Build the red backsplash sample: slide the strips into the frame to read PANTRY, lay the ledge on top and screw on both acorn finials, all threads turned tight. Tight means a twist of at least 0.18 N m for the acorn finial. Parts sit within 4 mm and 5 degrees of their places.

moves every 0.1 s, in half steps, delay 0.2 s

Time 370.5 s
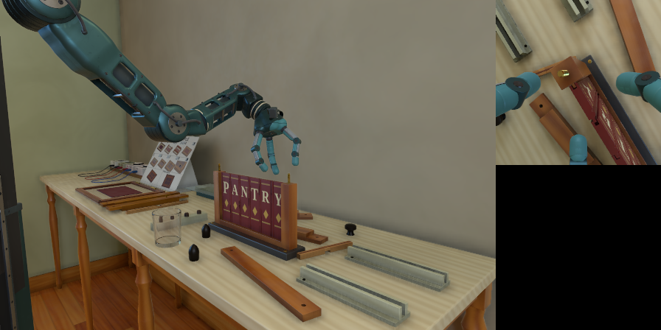C507 R522529479517592466411530536078t500453653i541524653m459523653e451498458

B472501479
R512506505
hold
hold
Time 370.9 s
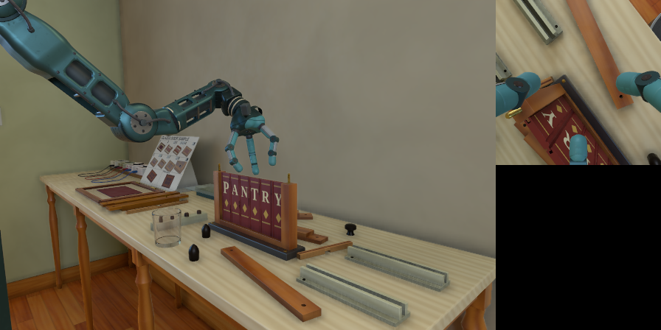C507 R506526467516592465416531544078t500453653i541524653m459523653e437498453

hold
hold
hold
hold
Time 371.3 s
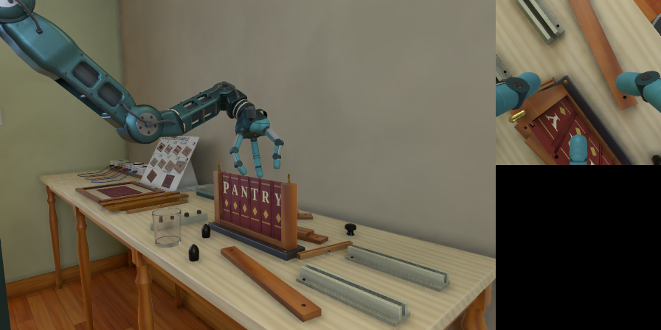C507 R511528467515592465415530544078t500453653i541524653m459523653e438498453

hold
hold
hold
R500508492503500501500
